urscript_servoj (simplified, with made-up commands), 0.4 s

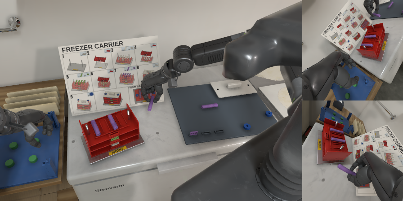R joints 102 41 -117 96 89 -34 12, 525 -124 136, 0 0 -100, 71 71 0, 3, tips 15 33 124, 16 58 125, 7 44 63, -10 42 56, -22 42 51. L joints 99 62 -102 93 107 -51 -22, 514 282 193, 0 0 -100, -68 73 0, 31, tips 15 -24 124, 23 -70 125, 6 -70 125, -10 -40 66, -21 -39 60. Torso joints 354. Base. Camera -43 246 782, 61 -39 -69, -54 -84 0
right: servoj([1.7854, 0.7093, -2.0346, 1.6794, 1.5588, -0.5901, 0.2165])
right: rq_move(246)
right: set_thumb([0.015, 0.033, 0.124])
right: set_index([0.016, 0.058, 0.125])
right: set_middle([0.007, 0.044, 0.063])
right: set_ring([-0.010, 0.042, 0.056])
right: set_little([-0.022, 0.042, 0.051])
left: servoj([1.7337, 1.0850, -1.7738, 1.6246, 1.8637, -0.8831, -0.3753])
left: rq_move(172)
left: set_thumb([0.015, -0.024, 0.124])
left: set_index([0.023, -0.070, 0.125])
left: set_middle([0.006, -0.070, 0.125])
left: set_ring([-0.010, -0.040, 0.066])
left: set_little([-0.021, -0.039, 0.060])
set_torso([0.354])
set_base([0.000, 0.000, 0.0000])

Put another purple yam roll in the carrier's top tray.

right: servoj([1.7117, 0.5648, -1.8714, 1.4881, 1.8817, -0.7203, -0.2976])
right: rq_move(255)
right: set_thumb([0.016, 0.041, 0.122])
right: set_index([0.017, 0.051, 0.122])
right: set_middle([0.006, 0.044, 0.063])
right: set_little([-0.021, 0.042, 0.051])
left: rq_move(171)
set_base([0.000, 0.000, 0.0003])
